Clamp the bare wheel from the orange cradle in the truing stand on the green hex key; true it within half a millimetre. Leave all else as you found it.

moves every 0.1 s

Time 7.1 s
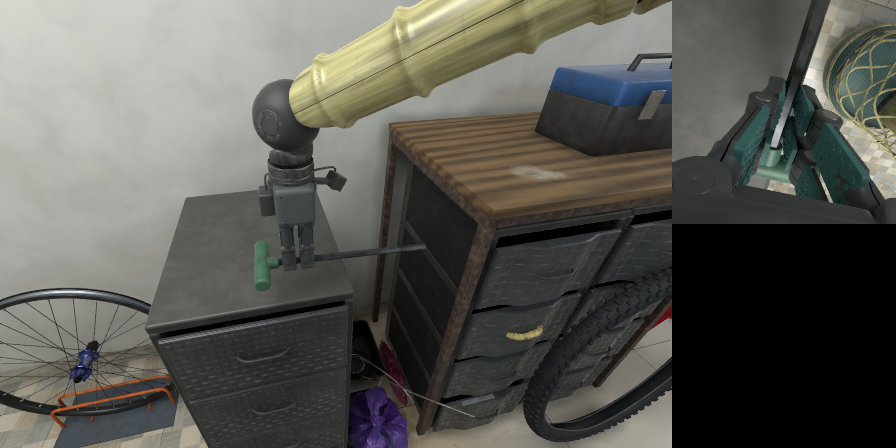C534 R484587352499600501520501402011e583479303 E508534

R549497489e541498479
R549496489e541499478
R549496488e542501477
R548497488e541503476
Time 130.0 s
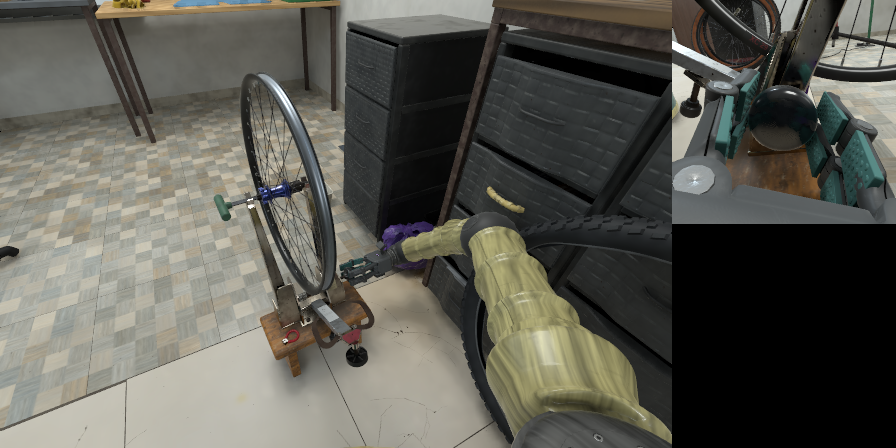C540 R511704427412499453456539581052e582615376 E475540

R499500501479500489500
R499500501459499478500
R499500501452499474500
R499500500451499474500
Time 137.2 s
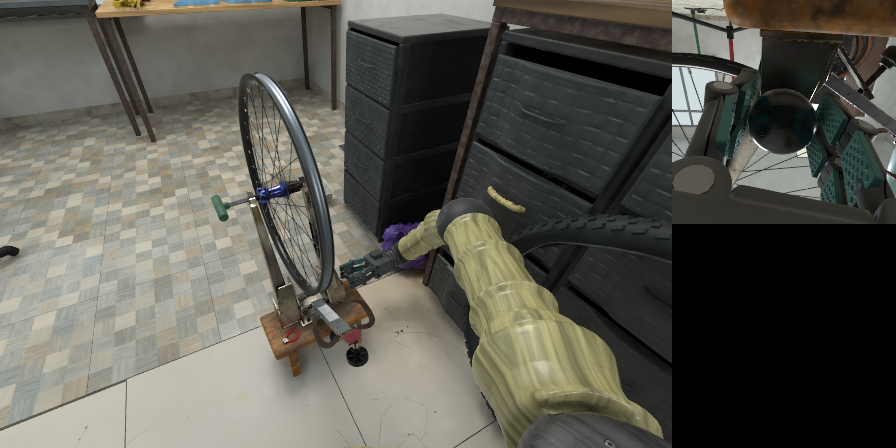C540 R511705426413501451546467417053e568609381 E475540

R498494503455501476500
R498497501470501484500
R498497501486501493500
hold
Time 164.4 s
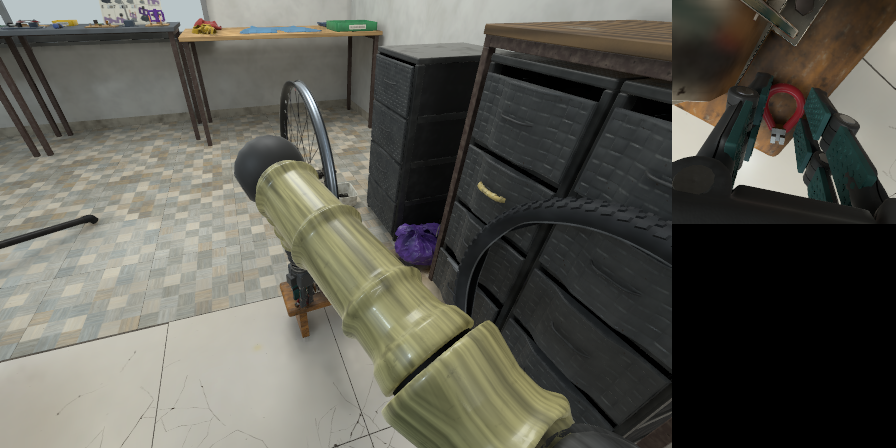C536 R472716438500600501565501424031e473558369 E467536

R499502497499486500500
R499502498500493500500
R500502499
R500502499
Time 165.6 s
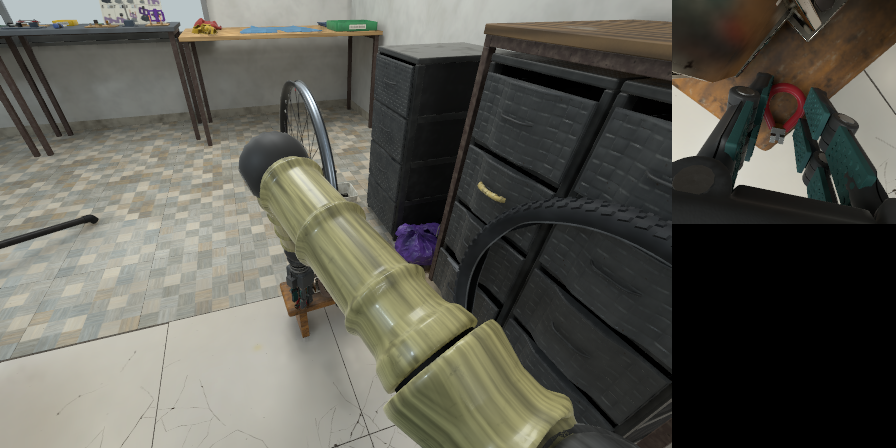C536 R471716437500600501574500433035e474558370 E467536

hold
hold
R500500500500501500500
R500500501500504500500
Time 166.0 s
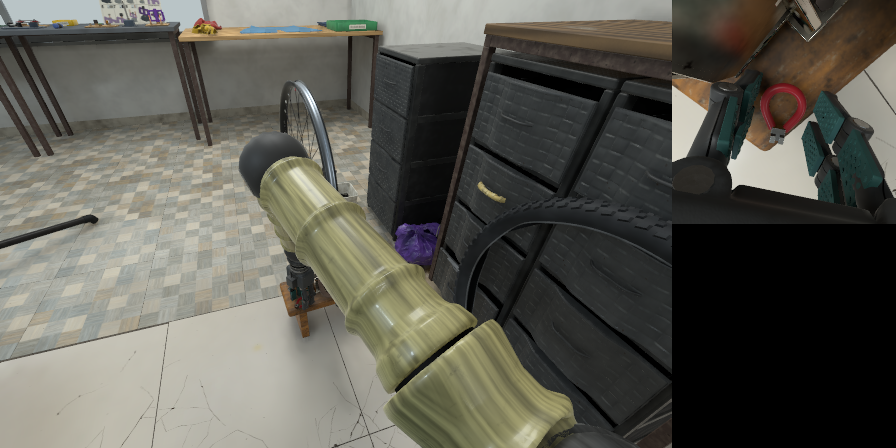C536 R471716437500600501574500432048e474558370 E467536

R501500501500505500500
R501502501500504500500
R500505501499503500500
R500507501
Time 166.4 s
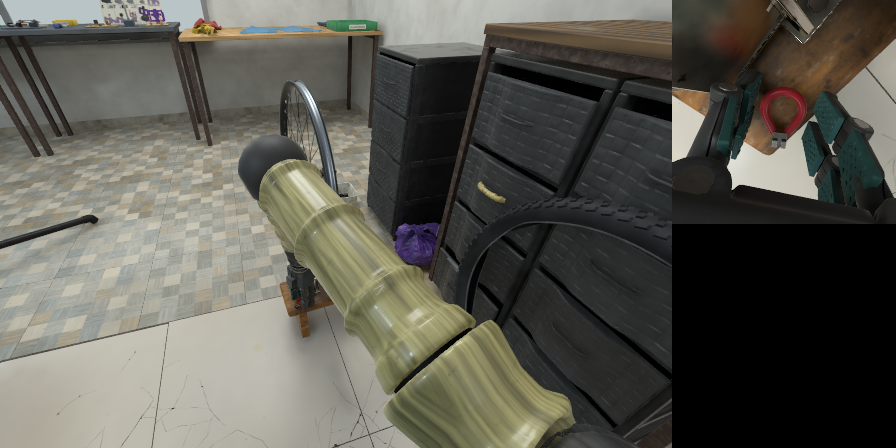C536 R472717438500600500569500428048e474559370 E467536

R501506501
hold
hold
R500503501501500500490
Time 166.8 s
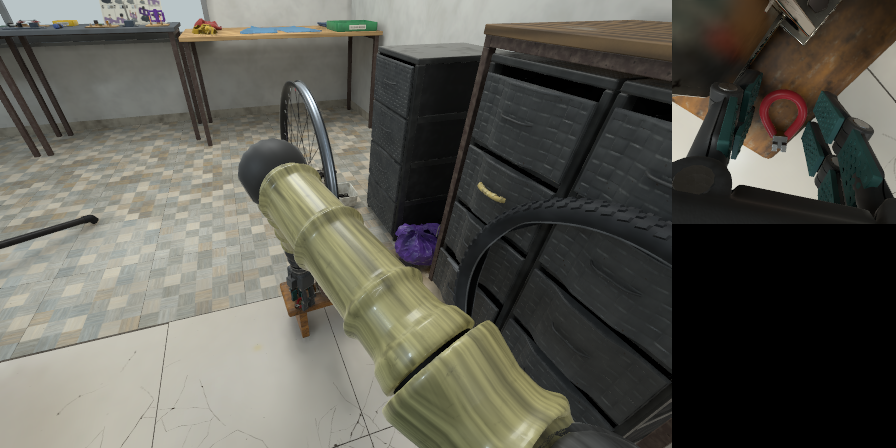C536 R472718438501600500569499428048e474561370 E467536

R500503501501500501490
R500503501500500501490
R500504501500500501491
R499502500500500501500
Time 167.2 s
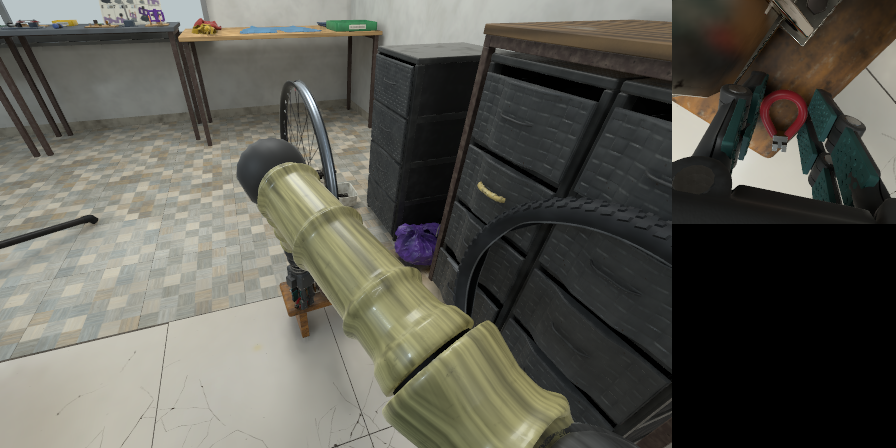C536 R472718438501600500569499428039e473561370 E467536

R501501499500500500492
hold
R500501500
hold
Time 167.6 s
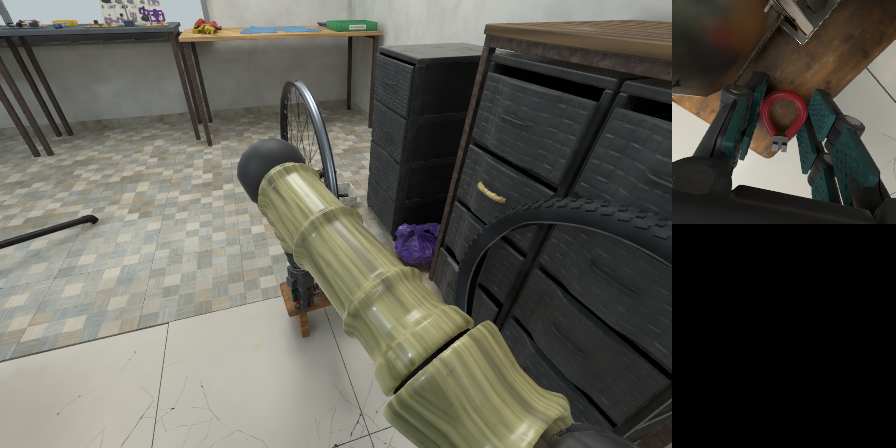C536 R472718438501600500569499427038e473560370 E467536

R500500500
R499496498500496500500
R497493496500491500500
R497492497500487500500
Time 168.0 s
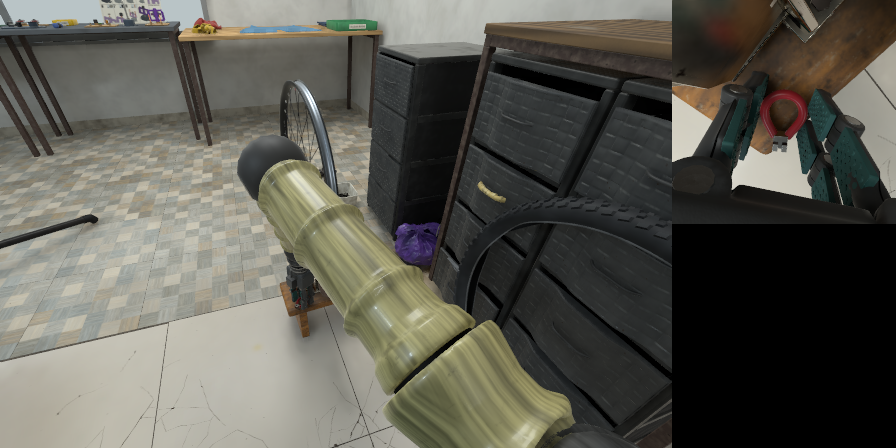C536 R471716437501600500573499432038e474558370 E467536

R498497497500484500500
R499500498500483500500
R498499498500483500500
R498499498500482500500
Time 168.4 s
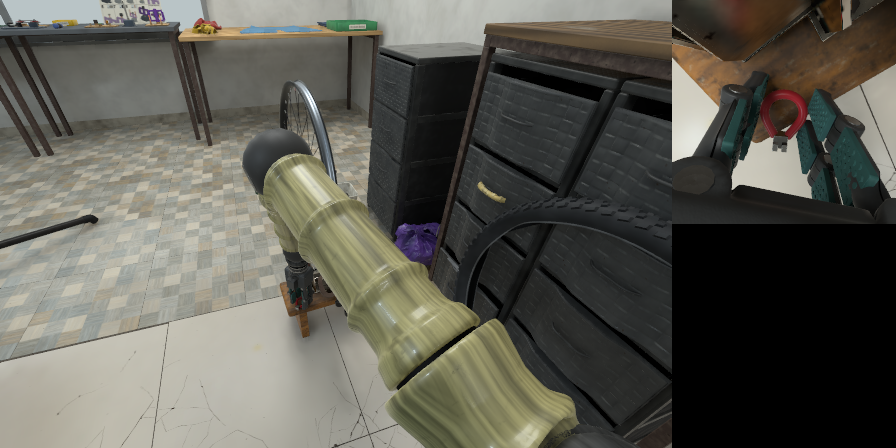C536 R471716436501600500588499452038e476556371 E467536

R498499499500482500500
R498499499500483500500
R498499498500483500500
R499500498500483500500
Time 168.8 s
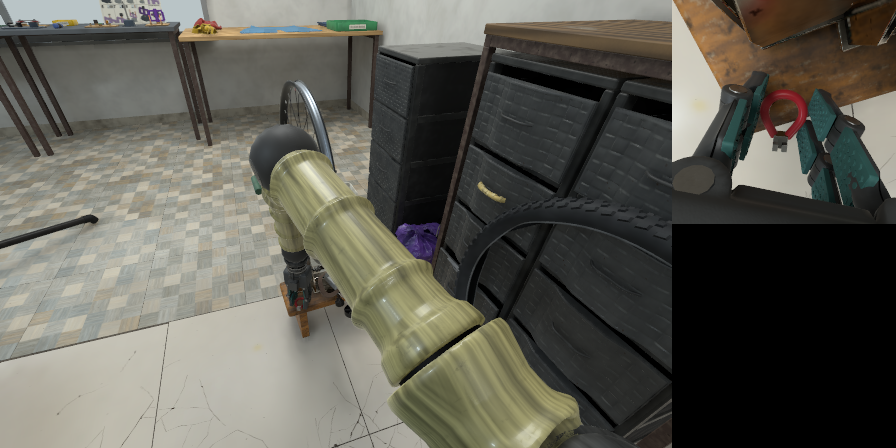C536 R470716435501600500597499477038e479555372 E467536

R499501499500483500500
R500503499500485500500
R500503500500488500500
R500502500500493501500
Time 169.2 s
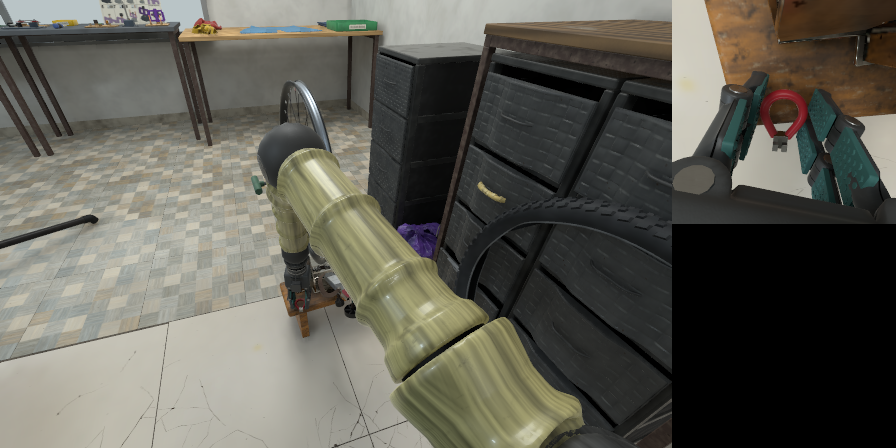C536 R470717435501600500600499499038e482555374 E467536

hold
hold
hold
R500501500
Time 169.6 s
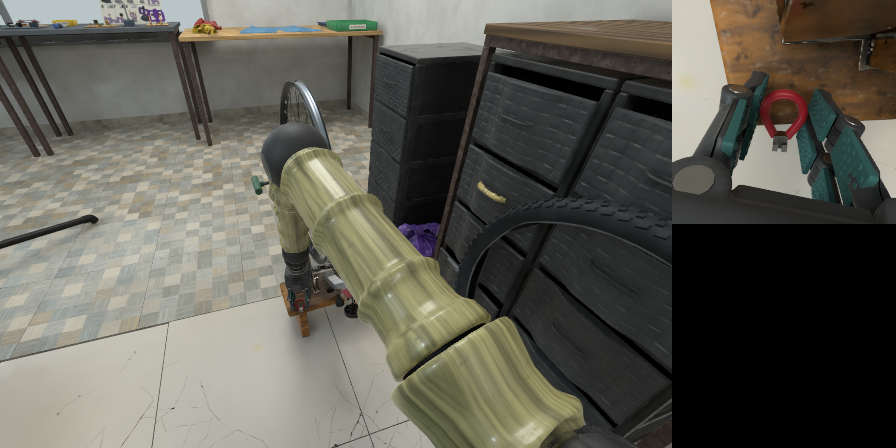C536 R470717435500600500600500501038e483555375 E467536

R500503500
hold
hold
hold
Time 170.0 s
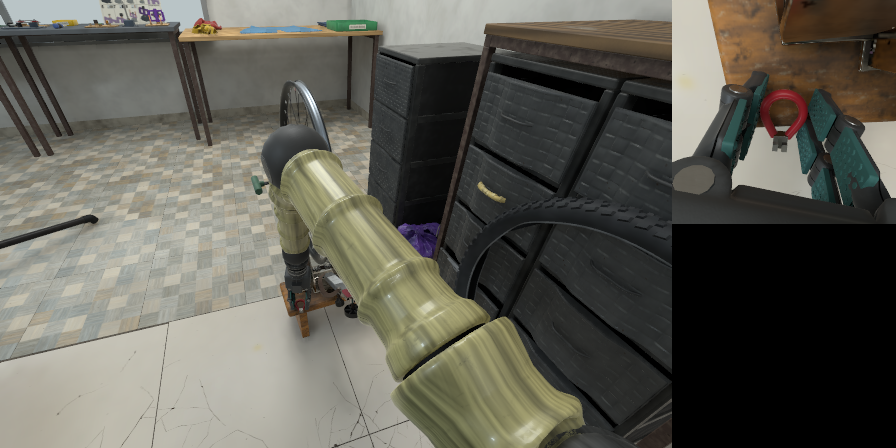C536 R470718435500600500600500501038e483556375 E467536

R500499500500500499510
hold
hold
R500500500
hold
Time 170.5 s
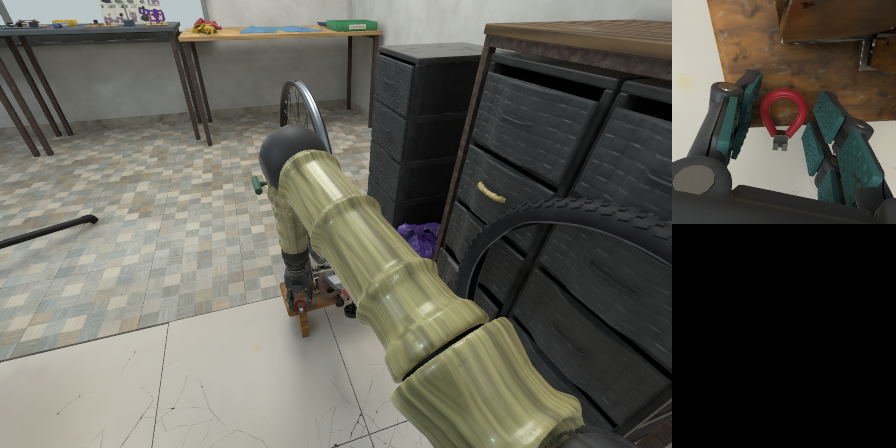C536 R470718435501600500600499501048e482556374 E467536

hold
R499494499501501501500
R497483496503503501500
R494479492506506502500
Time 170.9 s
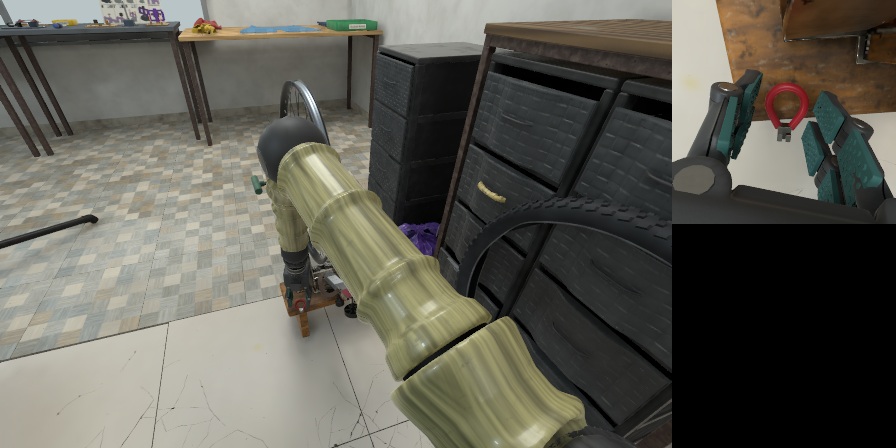C536 R469713434500600503600500498048e482553373 E467536

R490486487510510502500
R489496484512513503500
R488500483513513503500
R489502484513513504500
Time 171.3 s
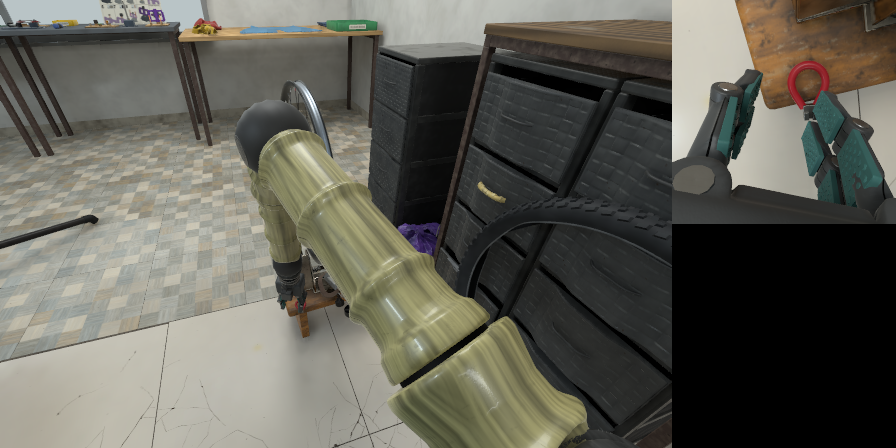C536 R464711427497598521598507480048e476545368 E467536

R490502486513513505500
R495501490513513506500
R499501493513512507500
R502501495513512509500
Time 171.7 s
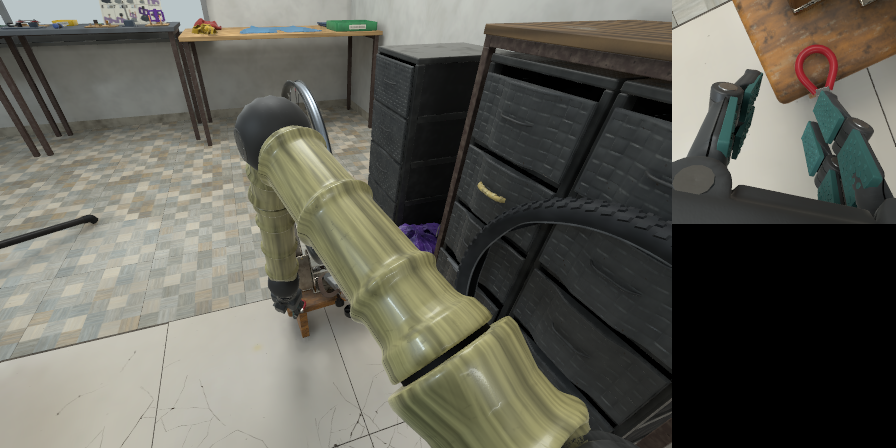C536 R462712423494591541591522465048e476543367 E467536

R503500496513512509500
R503500497513511509500
R503500496513510509500
R504500497513511509500
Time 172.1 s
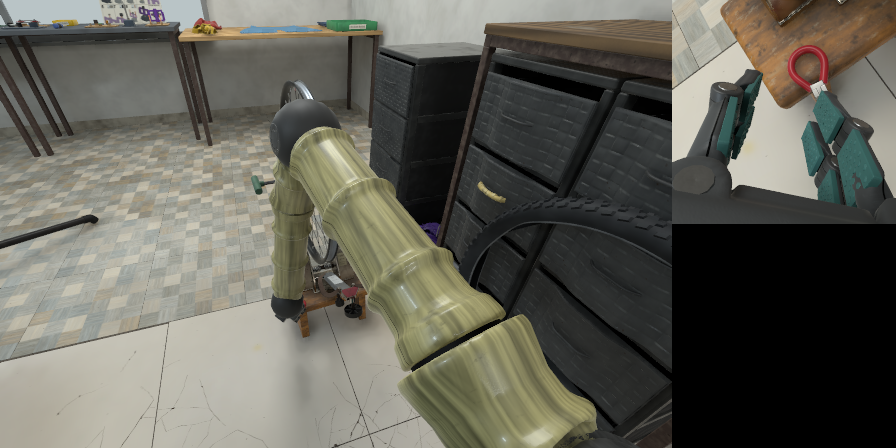C536 R463712422491581559580541457048e488546375 E467536

R503500497513511509500
R503501496513511509500
R504501496514511510500
R504500496514511509500
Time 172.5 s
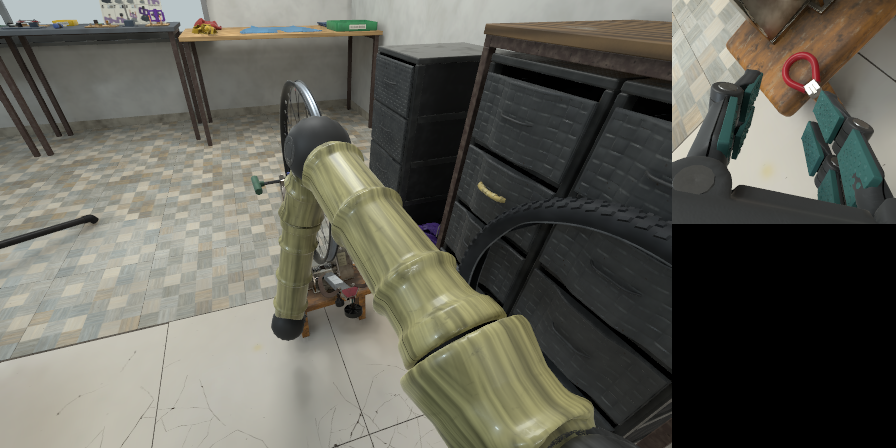C536 R465712420492566575566560454048e492554379 E467536

R504500496513511509500
R505500496513510510500
R507501496513507512500
R510501497513503513500
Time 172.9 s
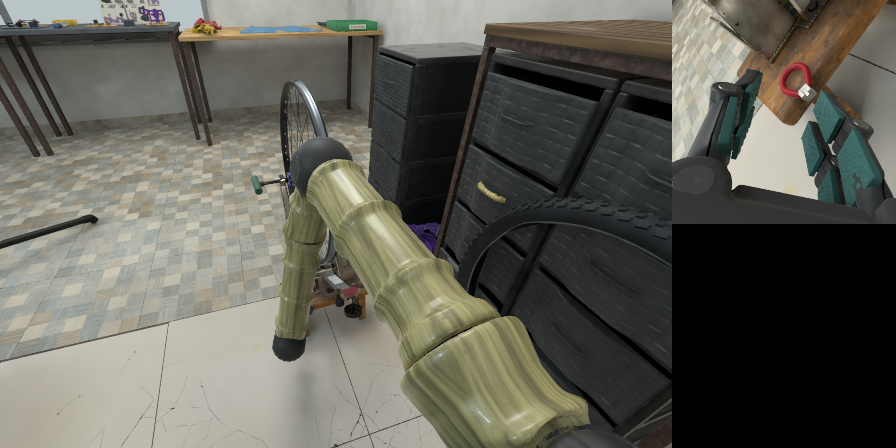C536 R467712418493550586549577460048e494564381 E467536

R512500498512500515500
R514500499512497515500
R515500499511495515500
R515501498511495516500
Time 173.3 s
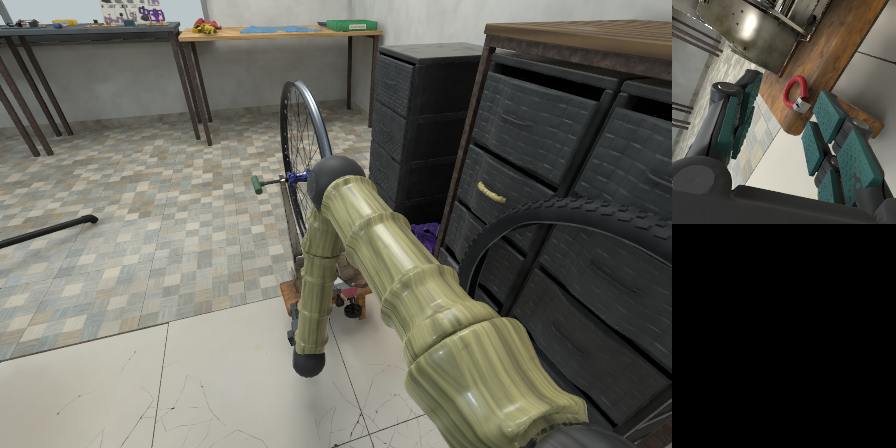C536 R473712418480532593531592475048e500574385 E467536

R514500498511495516500
R514500498511495515500
R514499499511495515500
R514500499511496514500
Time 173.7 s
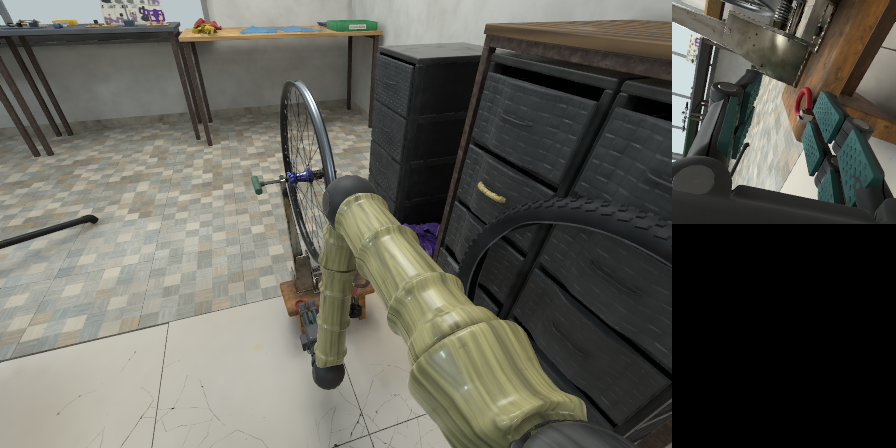C536 R479711417469511594510599491048e507586387 E467536

R513501498509496512500
R508500498507497508500
hold
R501500500501500501500
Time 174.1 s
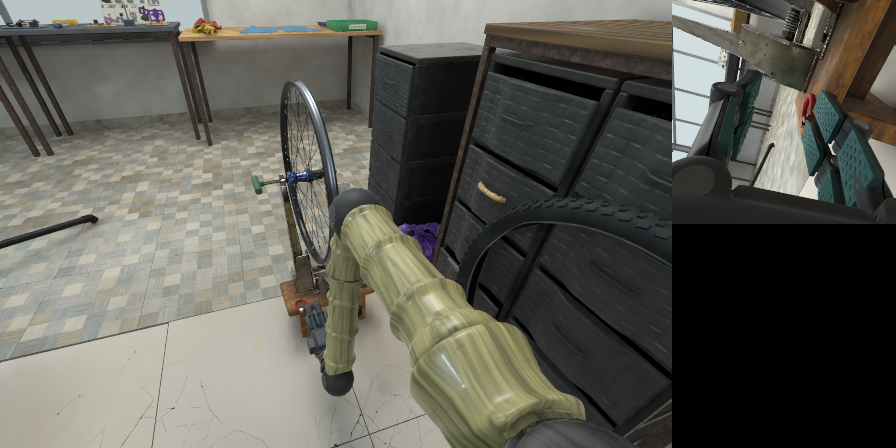C536 R482711416465501594500600500048e511593387 E467536

R500500501
hold
hold
R495511506500500500478
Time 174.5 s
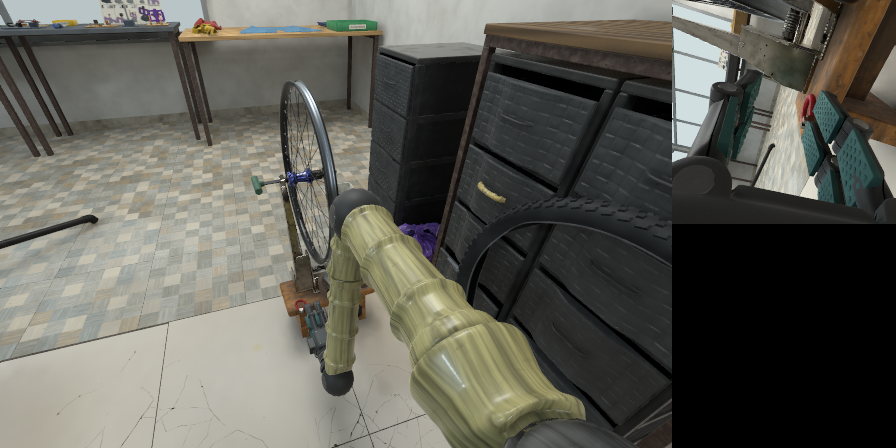C536 R482712417465500594500600500047e511593387 E467536

R490521511
R489523514500499499500e489520494
R490516515e490513495
R491509514e497506498
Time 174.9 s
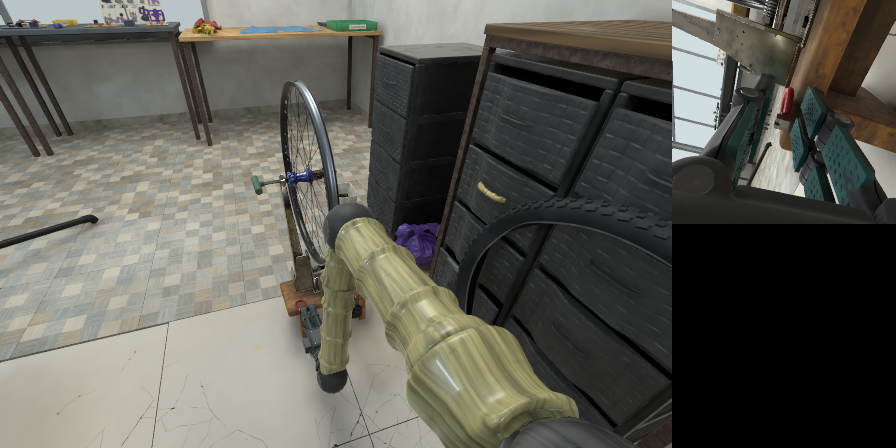C536 R477721423464500593500600500026e507601385 E467536

R495502513e501502500
R496499511500500500500
R497499509
R498500505
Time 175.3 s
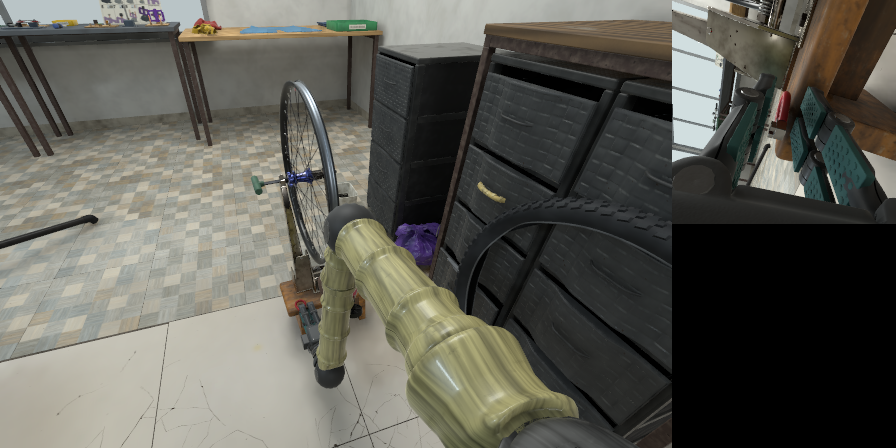C536 R476721426465500594501600500026e508601385 E467536

hold
hold
R499498502501500500474
R500498500
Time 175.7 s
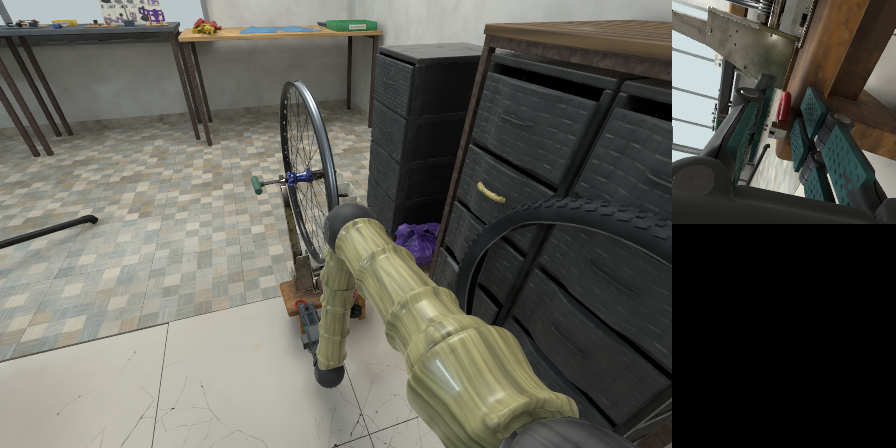C536 R476721426465501594501600500023e508601385 E467536

hold
hold
hold
R503499491
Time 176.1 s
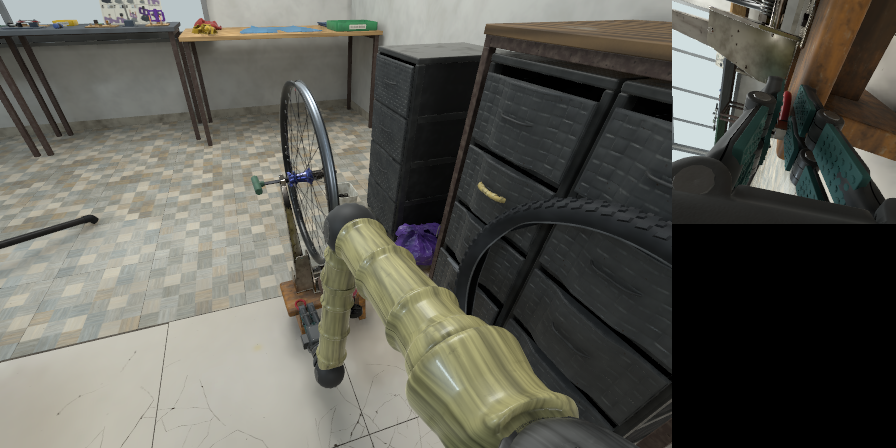C536 R476721426465500594501600500013e508601385 E467536

R507499483
R514500478
R519504479
R515510488
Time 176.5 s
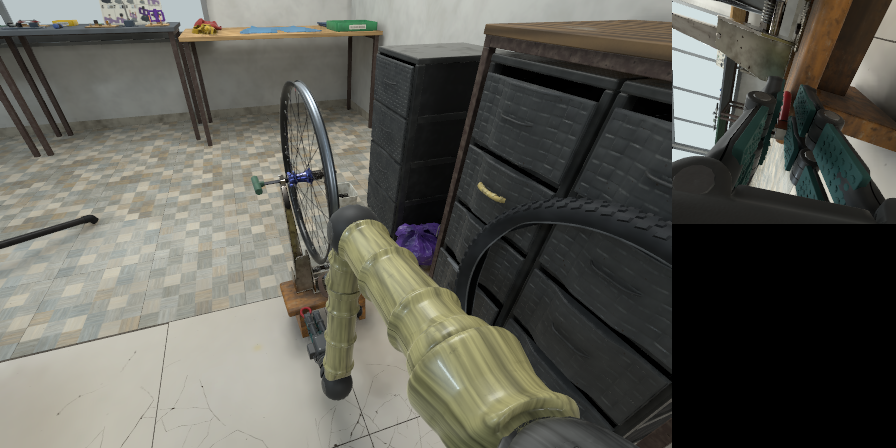C536 R482722417465500594501600500013e509602385 E467536

R507516497
R498511501
R492504501
R490499500
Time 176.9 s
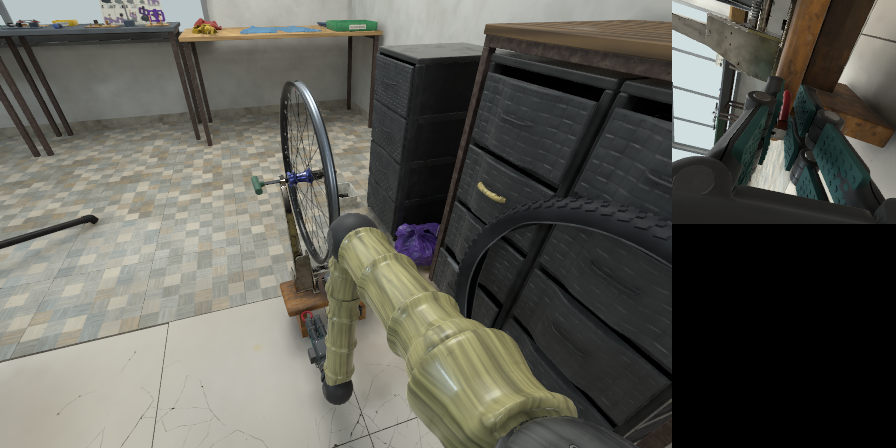C536 R481726417465500594501600500013e509607384 E467536

R489499500
R488499502
R488499503
R489499504
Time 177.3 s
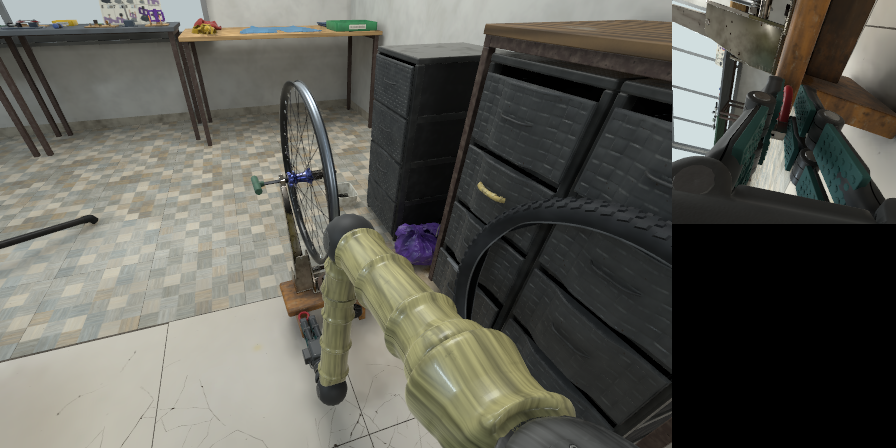C536 R477726417465500594501600500013e507607384 E467536

R489499504
R488498506
R488498507e491497498
R489498508
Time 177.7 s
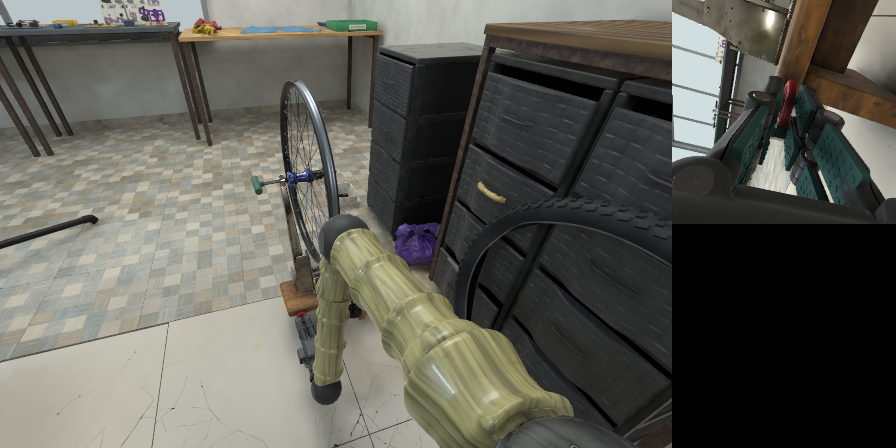C536 R473725417464500593501600500013e505607383 E467536

R490499509
R492499508
R492499506
R492499506
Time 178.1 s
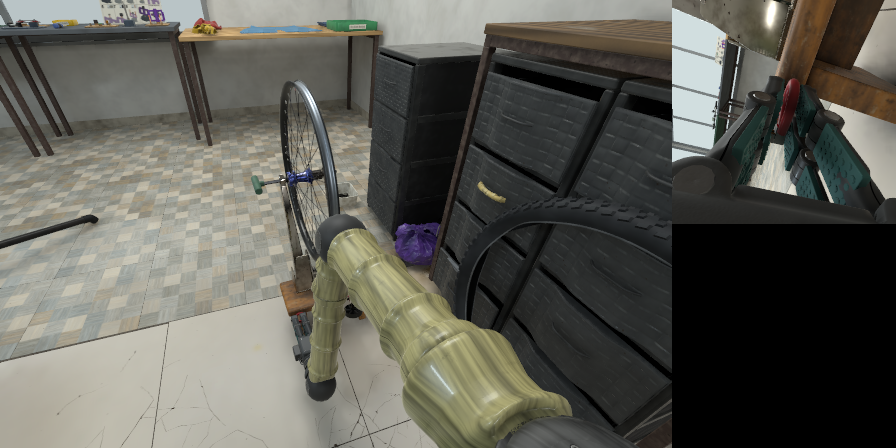C536 R469725420465500594501600500013e503607382 E467536

R492499506
R495499505
hold
hold
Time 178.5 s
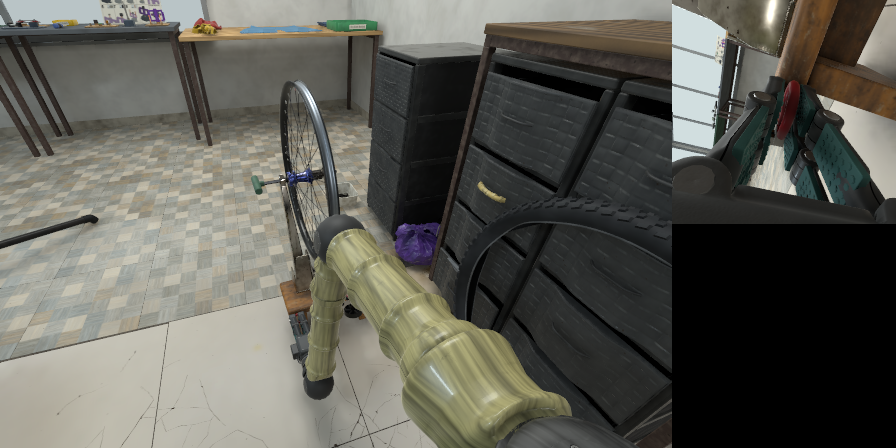C536 R468726420465500593501600500012e502607382 E467536

R495487493
R492475483500500499500
R489463480499500495500
R488457483499499491500
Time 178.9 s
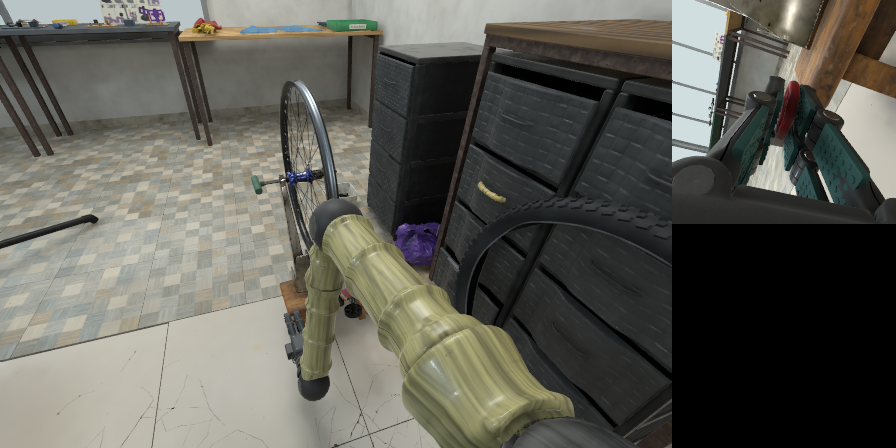C536 R464714414464503593506600499012e500597383 E467536

R486451488500499487500
R487449492499499485500e482439497
R487449494499499485500
R487448494499499485500
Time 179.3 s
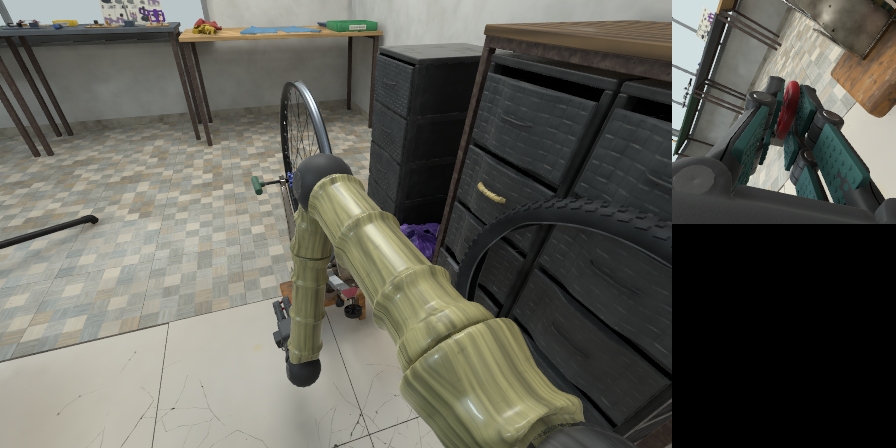C536 R459693410464512593527596498012e494572382 E467536

R489448494498498485500
R493448495498496486500
R503450498496491491500e507432485
R513453501494487495500
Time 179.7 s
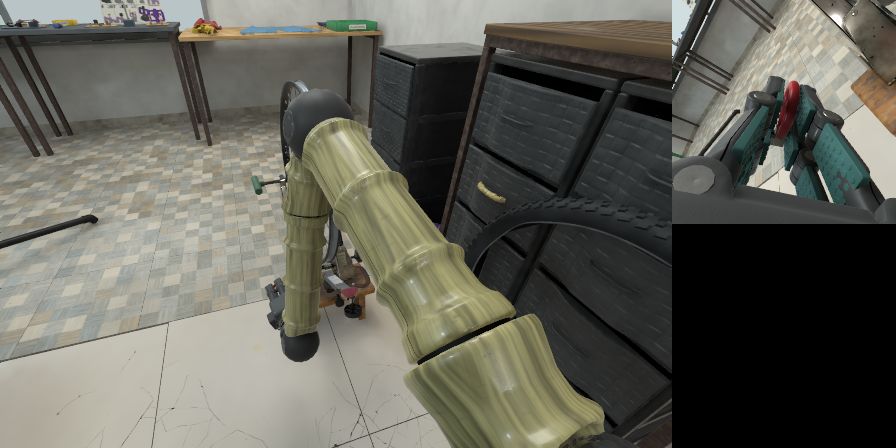C536 R458671409458523588543590497012e493543376 E467536

R520455502493484499500
R523458503492483501500
R525461503491483502500e548446489
R525461502491482501500
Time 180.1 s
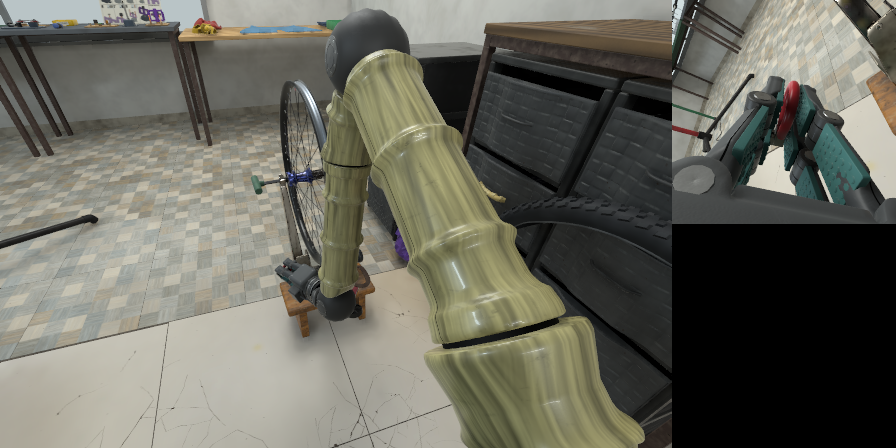C536 R468654409438532572543590496012e511517372 E467536

R525461502492482501500
R525460503492483502500e558456482
R525460503491483502500e558460479
R526460502491482501500e558464476
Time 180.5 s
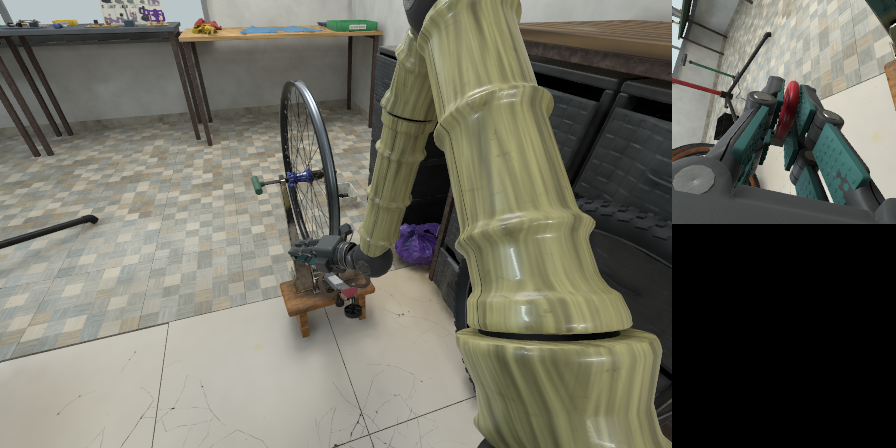C536 R478637410422538550541591496012e534498364 E467536

R526462502491482501500e555471476
R527463504492482502500e548478478
R532468508492483504500e541489486
R538475512492484507500e536501496
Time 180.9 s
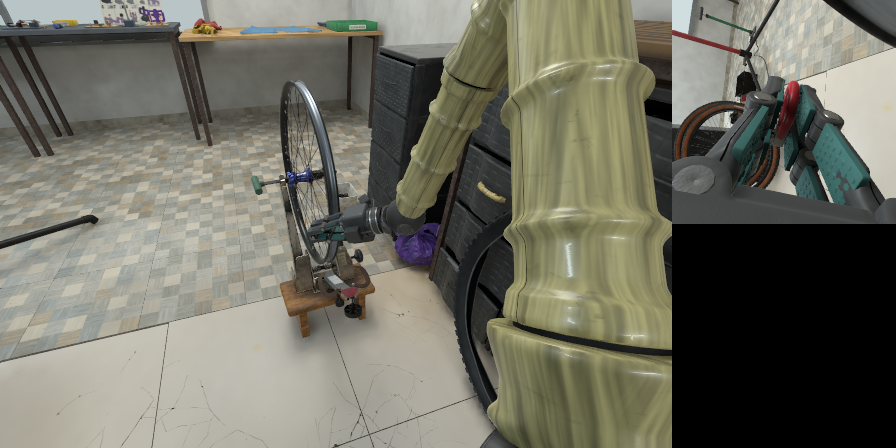C536 R491622412411538524538592495012e555488355 E467536

R543484516493485510500
R546491518493486511500
R548493520493486512500
R547494521493486513500
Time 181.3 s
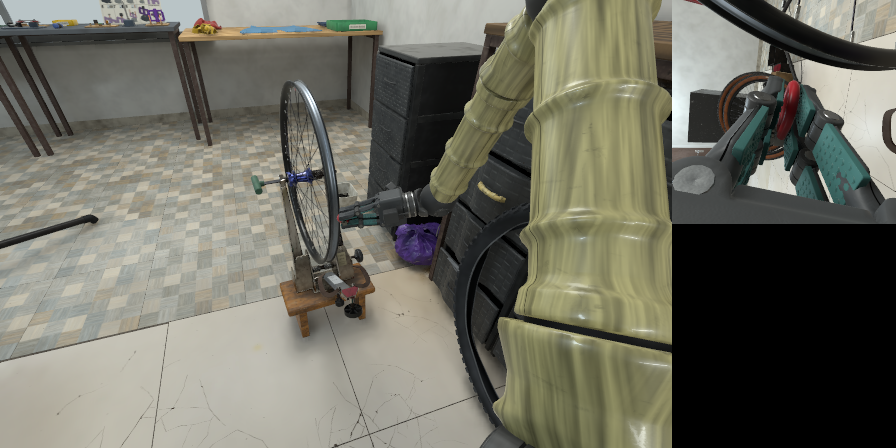C536 R510617419403525501525597492012e568496359 E467536

R542495524494486513500e533540522
R533498527495486512500
R509503533496488510500
R484508538498490508500
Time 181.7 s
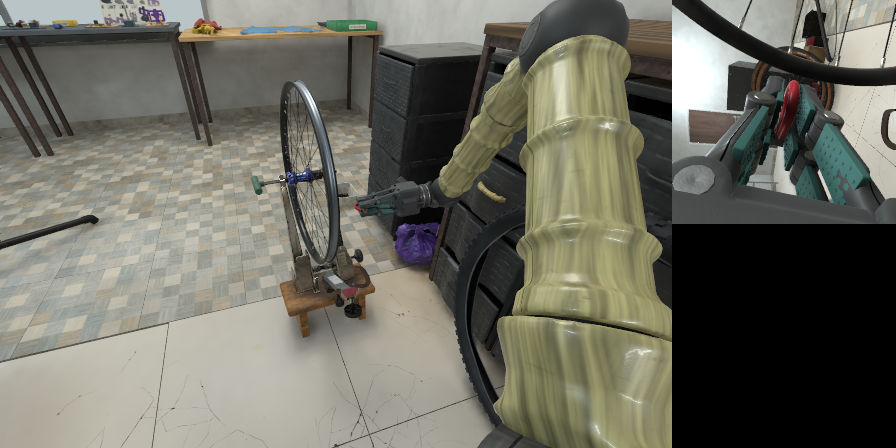C536 R518617432402509481511599488012e577513369 E467536

R470510539500492507500e484545529
R467510537500494506500e481543526
R470510532500496504500e478536521
R475508525501497503500e480529516
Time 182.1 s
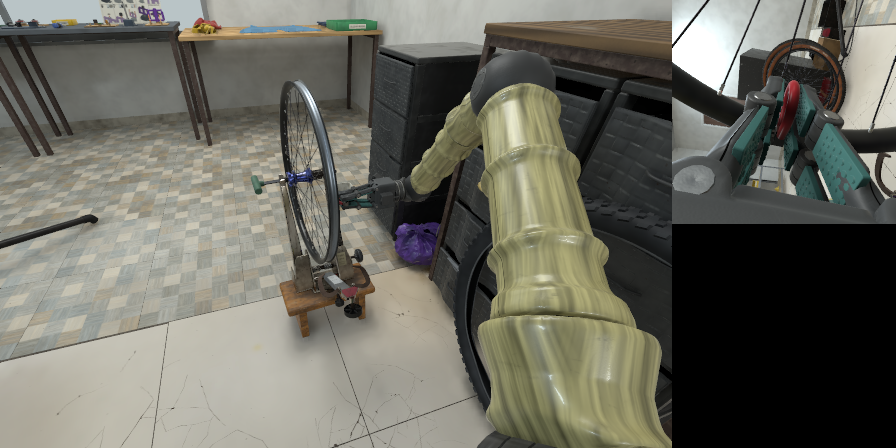C536 R506621447404502471505599490012e568530380 E467536

R485504514501498502500e489518509
R494502506
hold
hold
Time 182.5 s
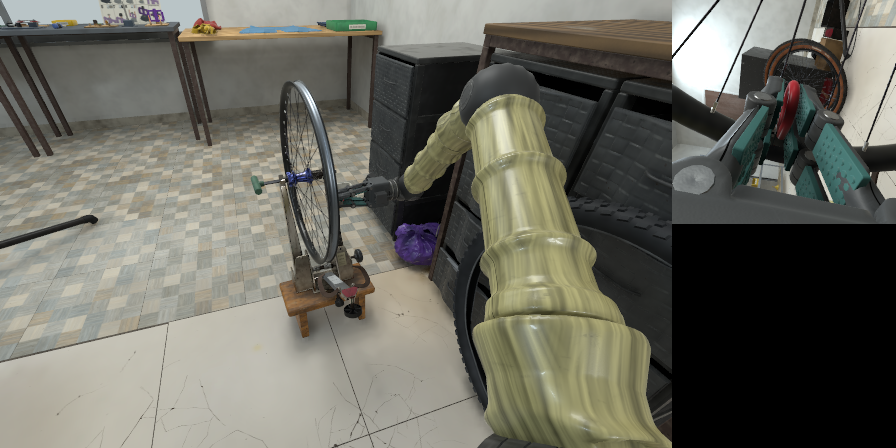C536 R503622449404501470504599490012e565535383 E467536

R500500500500500500517
hold
hold
hold
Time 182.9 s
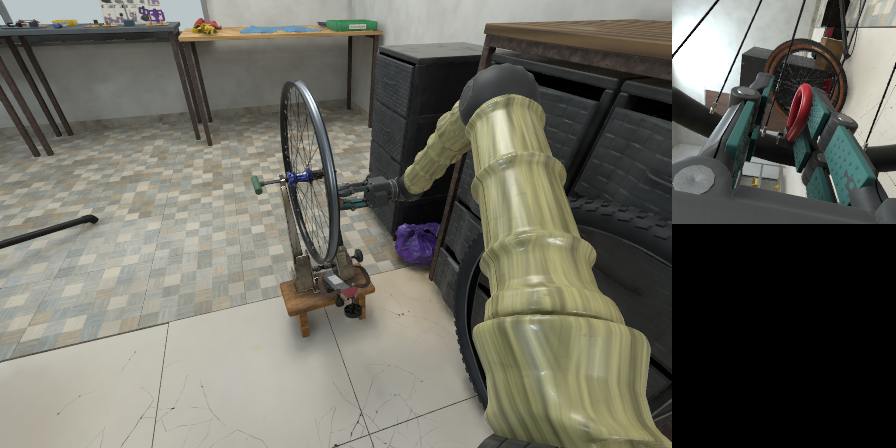C536 R503622449404501470504599490029e565535383 E467536

R499499499
R494497496499500500500
R488496493
R486497493
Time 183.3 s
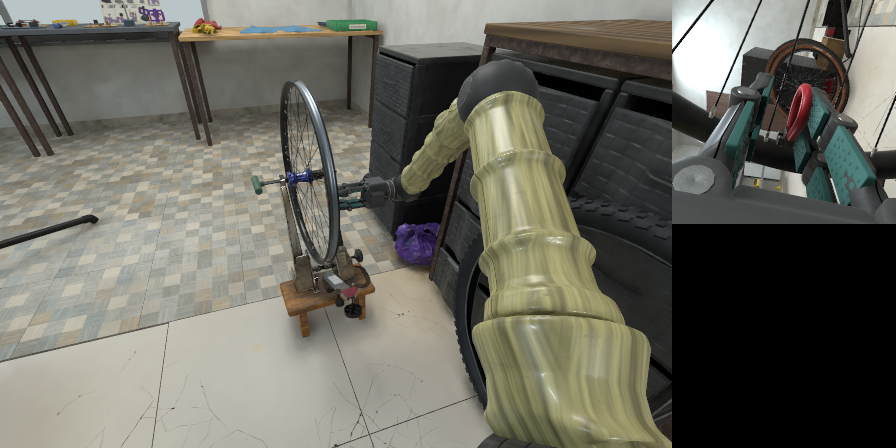C536 R500622448404500470504599489029e564534382 E467536

R488498495
R491499497
R493499498
R496499498
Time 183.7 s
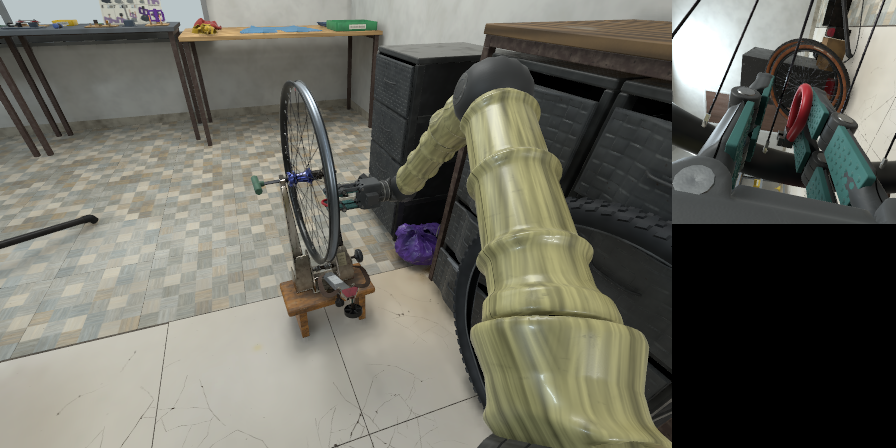C536 R497622446404500470504599489029e562533382 E467536

hold
hold
hold
R500500500500500500483
hold
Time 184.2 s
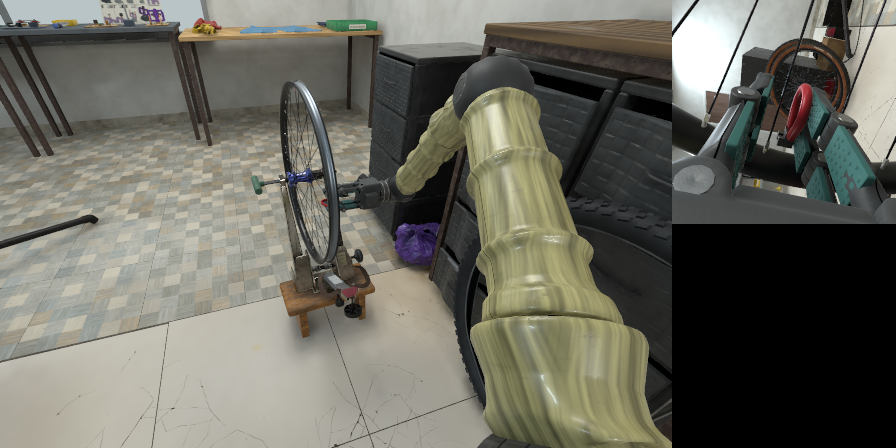C536 R497621446404500470504599489029e562532382 E467536

hold
hold
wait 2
R501499500
hold
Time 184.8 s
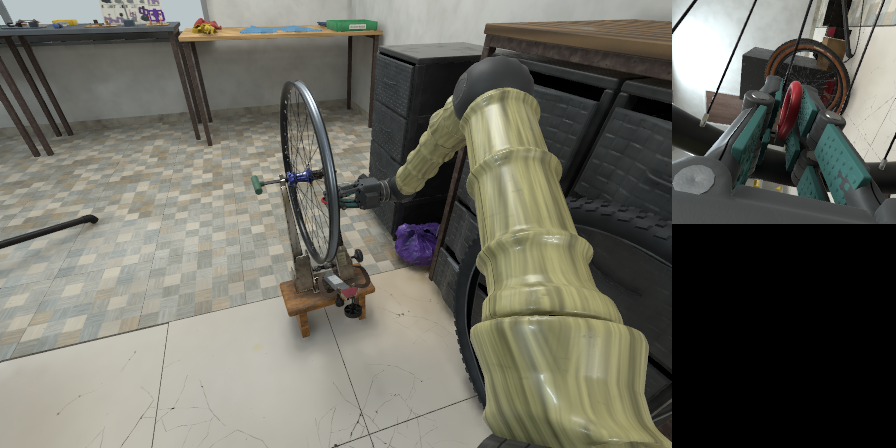C536 R497621446404500471504599489015e562532382 E467536

R502499500
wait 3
R502499500
hold
hold
R502500500
hold
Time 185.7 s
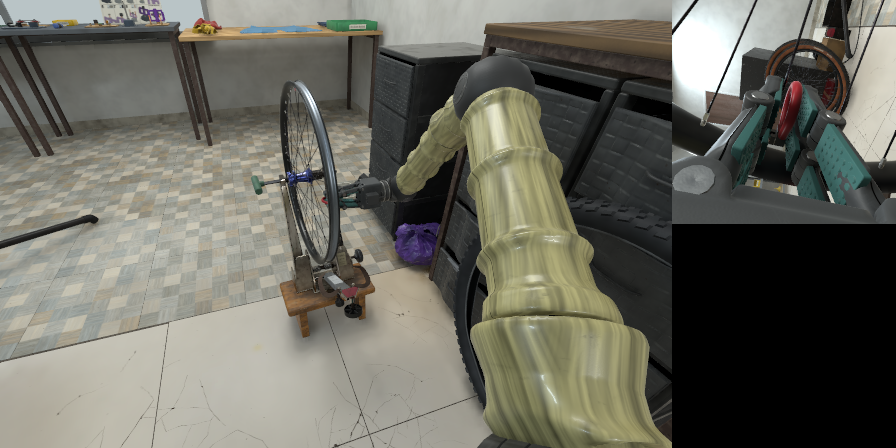C536 R497621446404501471504599489015e562532382 E467536

hold
R499499499
R496499499
R495499498
